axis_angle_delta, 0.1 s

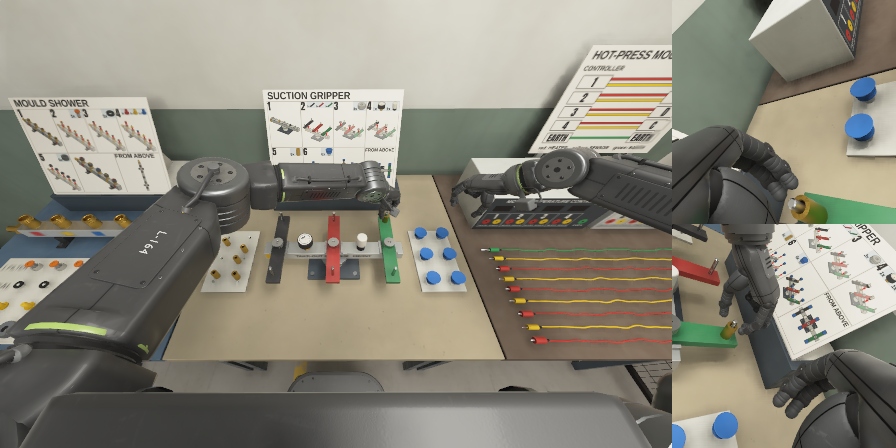R 508 -329 224, 0 1 -100, 77 64 0, 40, tips 13 13 105, 20 65 105, 5 66 105, -8 33 55, -18 32 50. L 562 -151 143, 1 0 -100, -71 71 -1, 26, tips 13 -20 105, 20 -59 105, 6 -58 106, -9 -35 49, -19 -34 45. Base. Head 0 52. Camera 130 -3 647, 61 0 -79, 0 -100 0

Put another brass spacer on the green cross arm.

right position: 0.0 0.0 0.0; rotation: -0.62 -0.04 0.78 0.1; gripper: 4.0; thumb: 0.0 0.0 0.0; index: 0.0 0.1 0.0; middle: 0.0 0.0 0.0; ring: 0.0 0.0 -0.1; little: 0.0 0.0 0.0
left position: -1.1 3.4 2.8; rotation: -0.21 0.78 -0.59 0.1; gripper: 2.8; thumb: 0.0 0.1 -0.1; index: 0.0 0.0 0.0; middle: 0.0 -0.1 -0.1; ring: 0.0 0.0 0.3; little: 0.1 0.1 0.4
base: 0.0 0.0 0.0
head: 0.1 -0.1
